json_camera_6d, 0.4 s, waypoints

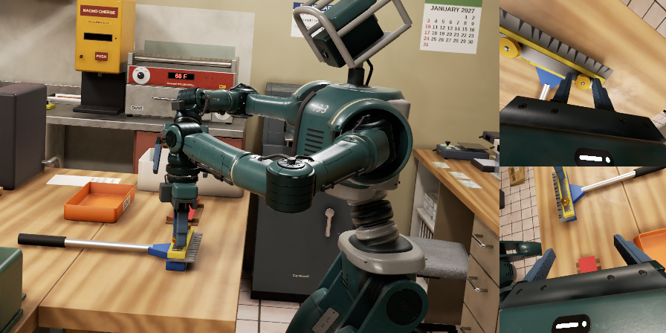R -168 8 1968, -9 85 -52, -100 -8 4, 110. L -145 147 1681, -6 98 18, 24 19 -95, 37. Base. Camera 518, 7 -98 -18
{"right": {"position": [-0.168, 0.008, 1.968], "rotation": [0.008, -0.519, -0.855, -0.996, -0.078, 0.038], "gripper": 0.110}, "left": {"position": [-0.145, 0.147, 1.681], "rotation": [0.970, 0.018, 0.244, 0.236, 0.191, -0.953], "gripper": 0.037}, "base": [0.000, 0.000, 0.000]}

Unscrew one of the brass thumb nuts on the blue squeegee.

{"right": {"position": [-0.169, 0.008, 1.967], "rotation": [0.015, -0.519, -0.855, -0.996, -0.081, 0.031], "gripper": 0.110}, "left": {"position": [-0.145, 0.147, 1.681], "rotation": [0.961, 0.110, -0.254, -0.269, 0.161, -0.950], "gripper": 0.021}, "base": [0.000, 0.000, 0.000]}
